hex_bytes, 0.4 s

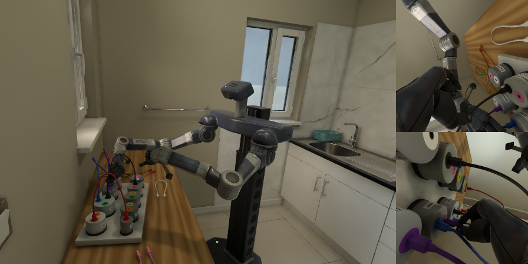R -421 548 1012, -49 55 -68, 81 0 -59, 0, tips 16 48 124, 19 58 126, 6 44 65, -10 41 58, -21 41 53. L -253 463 1056, -84 47 28, -32 0 -95, 15, tips 17 -25 107, 17 -68 108, 7 -44 74, -10 -40 66, -21 -39 59. Base. Camera 1504, 2 26 97, 100 -6 0

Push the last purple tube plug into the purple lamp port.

87E7FD86E800800800FFF80080080080080080080080D7F77F48097EE7FC80E7F67FF7FC7FB800800800D52800800800800800800800800800800800800800800800800800800
